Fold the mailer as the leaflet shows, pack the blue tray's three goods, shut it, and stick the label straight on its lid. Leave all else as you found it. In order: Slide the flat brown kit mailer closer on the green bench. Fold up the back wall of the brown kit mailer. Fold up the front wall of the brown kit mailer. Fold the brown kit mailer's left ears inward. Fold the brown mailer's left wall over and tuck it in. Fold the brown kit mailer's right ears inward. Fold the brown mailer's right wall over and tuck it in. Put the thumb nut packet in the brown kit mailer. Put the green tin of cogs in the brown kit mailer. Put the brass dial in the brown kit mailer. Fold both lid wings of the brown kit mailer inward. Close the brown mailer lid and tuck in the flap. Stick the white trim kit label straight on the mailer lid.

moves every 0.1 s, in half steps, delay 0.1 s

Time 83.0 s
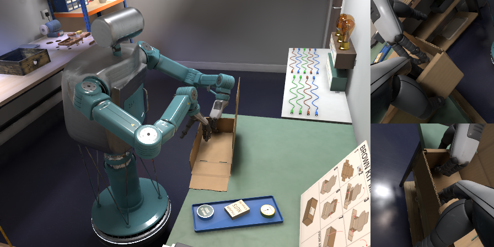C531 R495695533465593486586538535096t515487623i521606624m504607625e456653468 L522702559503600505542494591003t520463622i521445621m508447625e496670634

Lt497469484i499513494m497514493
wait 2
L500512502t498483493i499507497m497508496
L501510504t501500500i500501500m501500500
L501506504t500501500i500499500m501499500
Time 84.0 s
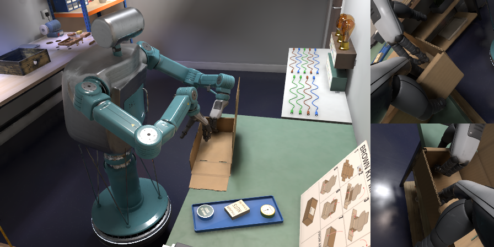C531 R495696533465593486586538535096t515487623i521606624m504607625e456653468 L522702559503600506542493591008t520466623i521442622m509444625e497670634

L506436499494478503500t496511502i500486503m498489500
L506426501493472503500t496507501m498490500
R500500500 L507430505493474503500i499497501m497495500
L508448523494482501500i500501500m497497500
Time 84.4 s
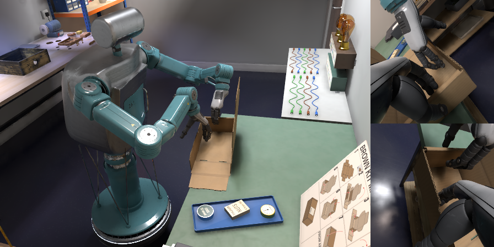C531 R495696533465593487586538535096t515487623i521606624m504607625e456653468 L523688559501600502527498596032t516476624i521428625m507432625e498667636

L509472537496492501500i500502500
L506494529
L502506512
L502514500
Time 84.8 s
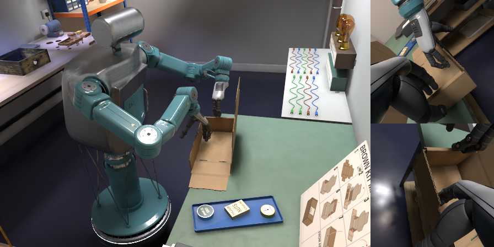C531 R495695533465593486586538535096t515487623i521606624m504607625e456653468 L524683565500600500521500598032t515477624i521430625m504430625e498665641

R500496498 L502520498
R499476496 L500522500
R505458485502502498500 L500526502
R524462457507508495500 L500526502
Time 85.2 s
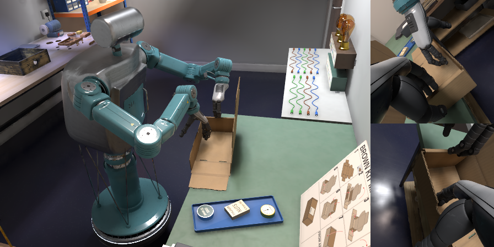C531 R495692532465593487586537535096t515487623i521606624m504607625e456652467 L524685564500600498521502598031t515477624i521430625m504432623e497666642

R540478433509512494500 Lm500496503
R533490449507510497500 Li500499501m499494505
R515498481
Lm499492506
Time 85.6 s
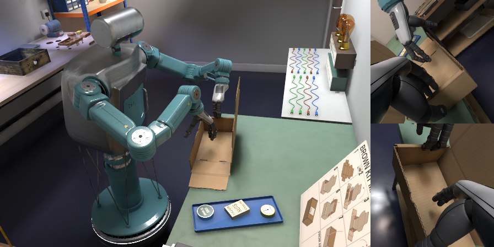C531 R501687523468594494589532531096t515487623i521606624m504607625e452650461 L524686564501600498521502598030t515477624i521429626m504434622e497666642

Lm499491506
Li500501499m499490506
L501522506m500490506
R502500500 Lm500489506
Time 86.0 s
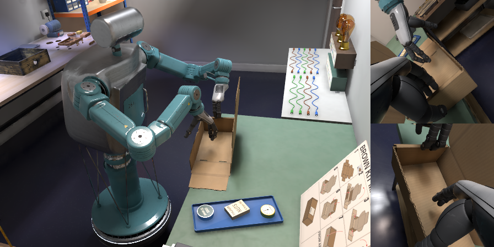C531 R501688523468594494590532531096t515487623i521606624m504607625e452650461 L524685564501600497521502598030t515477624i521430625m504433623e497666642

R503500495 L501520504t500503500i500497500m500486506
R522494465506506497500 L501502504t500509501i500491501m499478505
R542488431511512494500 L500482502507498503500t500514500i500486500m499471503
R547488412513516493500e462488458 L501478482504486501500t500514500i500486500m499469500
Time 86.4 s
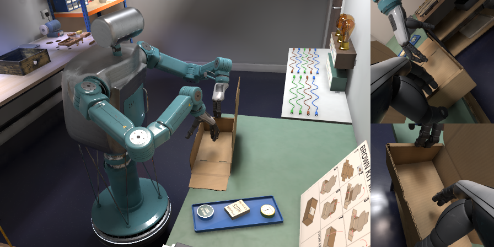C531 R504687518469595497591530529096t515488623i521606624m504607625e451649459 L524685565500600499521501598046t515482624i521424626m504419628e497666642

R538492408513516492500e455490457 L499478464502472500500m500495497
R520504403515518491500e443500454 L500486457500466500500m501507498
R503518398515518491500 L502492455500464500500m501510499
R495522395515518491500 L501494451502462500500
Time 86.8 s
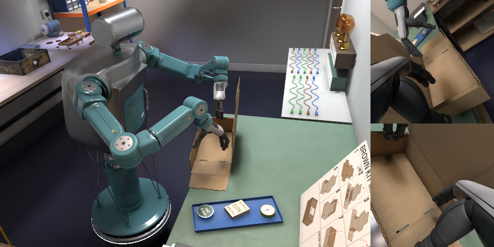C531 R510686498475596511595523520096t515487623i521606624m504607625e441648450 L525681558500600500501500600068t515493624i521413625m504409626e499665638

R493522398516520489500 L501496449500462500500m500503500
R500522411518522488500 L502500447500462500500
R507524428518524488500 L502504445500462500500
R511524441520524488500 L502506445500462500500
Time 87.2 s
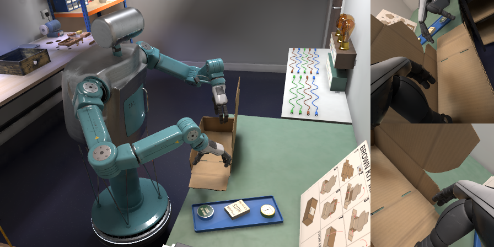C531 R510691479485596526599513508096t515487623i521606624m504607625e426650442 L525680546499600501473499596066t515494624i521413625m504413626e500666630

R515526448522526488500 L502510447500464500500
R523528469522526488500 L502528457502470498500
R529530494522526488500 L500552469502480498500
R532526520518518488500 L499578486500490500500e480530504
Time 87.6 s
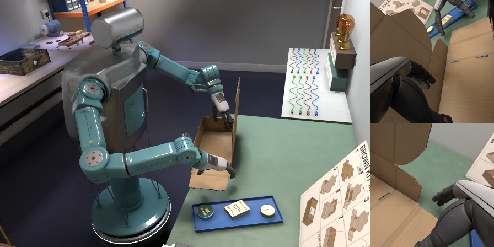C531 R514696471500591542599504490096t515487623i521606624m504607625e419653441 L525684536499600502451498587066t515494624i521413625m504413626e499667620

R531522535513508492500 L499594496
R525512548507490495500 L500582500
R518504552502478498500 L500558500
R509500537500480500500 L500540502
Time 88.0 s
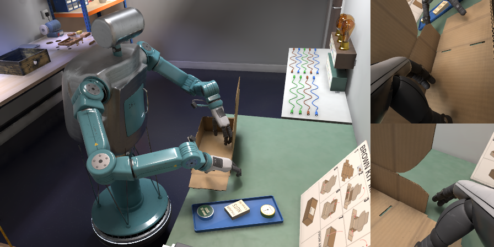C531 R521700479505587549600500490096t515488623i521606624m504607625e422659444 L525701535499600502449498586066t515494624i521413625m504413626e495674621

R503500516500492500500 L498536502
L498528502m500499500
hold
Lm500498501
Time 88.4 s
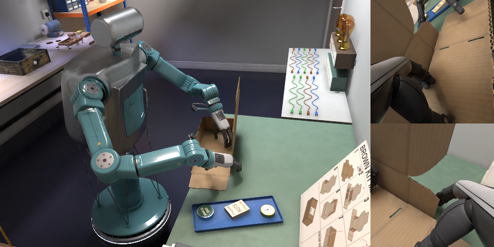C531 R521699482502587550600500496096t515488623i521606624m504607625e425659446 L525704535500600500449501586066t515494624i521413625m504414625e493675622

Lm500497501
hold
Lt500499501m500496501
hold
R502502498 Li500498500
Lt500499500m500495501
hold
Lt500499500
Lm500494501
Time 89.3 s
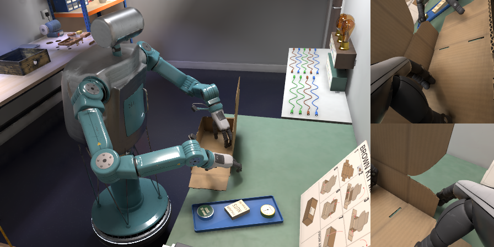C531 R521700482502587550600500496096t515488623i521606624m504607625e425660446 L525704535500600500449500586065t515494624i521413625m504414625e493675622

hold
R491502504500496500500e493492493 Li500498500
R466502513498488500500
R450500517498482500500 Lm500493502
R451502521498476500500
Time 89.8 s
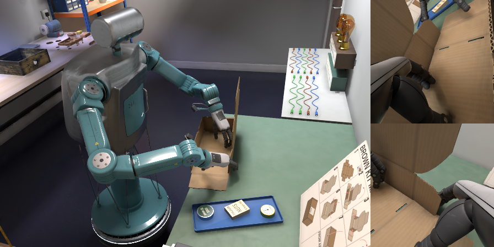C531 R516699484500587549600500501096t515488623i521606624m504607625e423658445 L525704535500600500449500586065t515494624i521413625m504414625e493675622

R461502521498472500500
R473502521496468501500 Lm500492502
R483502519494466499500
R495502519494466499500i501498501
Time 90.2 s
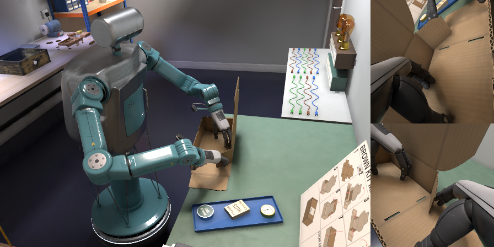C531 R507700489489589544597499525096t515488623i520607624m504607625e420658444 L525704535500600500449500586066t515494624i521412625m504414625e493675622

R504500520493466497500
R506500519491466498500i501498501 Lm500491502
R504502509494478499500
R499502494500502500500i502499500
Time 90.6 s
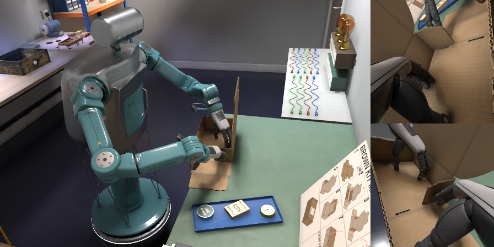C531 R507699492482591537590500545096t515488623i521605624m504607625e425659446 L525704535500600500449500586066t515494624i521412625m504414625e493675622

R494502481504524501500 Li500501500m500490502
R493502475507532503500
R493502475509532502500i500502500
R494502477509532502500 Lm500489502
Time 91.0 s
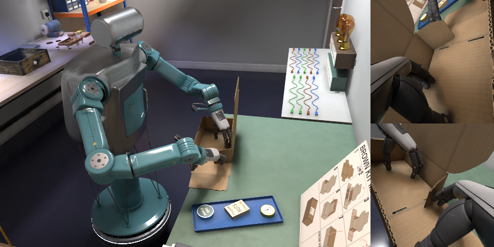C531 R506699488487590542595499530096t515488623i522604624m504607625e421658444 L525704535501600500449500586066t515494624i521412625m504414625e493675622

R493504475507532503500
R493504475506532501500i499500500
R482504481506528501500
R462502495504522501500e450474481
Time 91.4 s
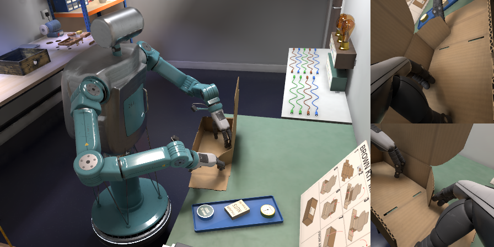C531 R504700484497588548600499507096t515488623i521606624m504607625e413657441 L525704535501600500449500586066t515494624i521412625m504414625e493675622

R458502506502522502500 Lm500488502
R478502512500526502500
R499502514500530502500
R505502515500530500500 Lt501499500
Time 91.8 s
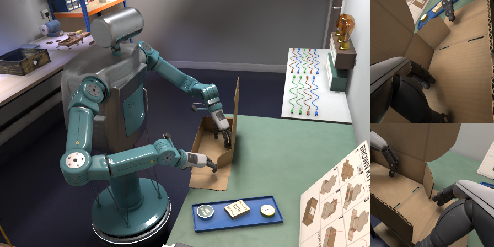C531 R498699485506587549599500489096t515488623i521606624m504607625e404653438 L525704535501600500449501586066t515493624i521412625m504414625e493675622

R505502515500532500500
R505504515500532500500 Lm500487501
R521502512502526500500
R550502505502514500500
